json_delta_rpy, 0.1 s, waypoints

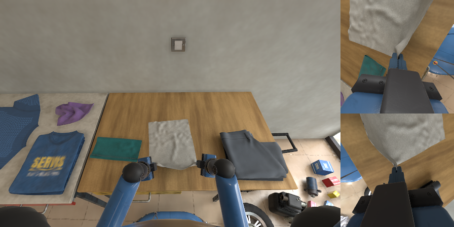R 386 -150 894, 43 21 -88, 90 -13 41, 2. L 375 87 889, 43 -21 -88, -90 -18 -39, 5. Base. Head 0 52. Camera 105 0 1656, 62 0 -78, 0 -100 0

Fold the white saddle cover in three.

{"right": {"position": {"x": 31.2, "y": 2.9, "z": 3.0}, "rotation": {"roll": -1.3, "pitch": 6.3, "yaw": 2.3}, "grip": 0.00}, "left": {"position": {"x": 25.7, "y": 2.7, "z": 2.1}, "rotation": {"roll": 0.9, "pitch": 6.0, "yaw": -0.6}, "grip": 0.02}, "base": {"forward": 0.0, "left": -0.1, "turn_left": 0.0}, "head": {"pan": -0.1, "tilt": 0.0}}
